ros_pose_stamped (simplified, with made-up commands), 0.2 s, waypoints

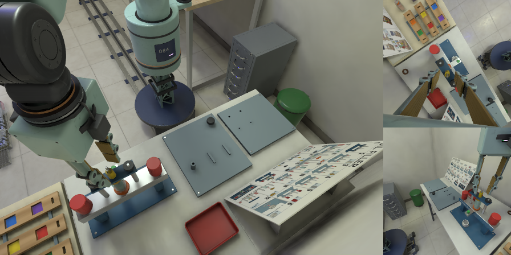R 840 -480 272, 0 0 -100, -76 65 0, 51. Base. Camera 1126 -412 764, -48 28 -83, 51 86 0
pose: {position: {x: 0.8405, y: -0.4796, z: 0.2717}, orientation: {x: -0.421, y: 0.907, z: -0.001, w: 0.002}}
gripper: {position: 0.0514}
base: {forward: 0.0000, left: 0.0000, turn_left: 0.000}

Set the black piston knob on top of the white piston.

pose: {position: {x: 0.8388, y: -0.4739, z: 0.2955}, orientation: {x: -0.421, y: 0.907, z: 0.000, w: 0.001}}
gripper: {position: 0.0549}
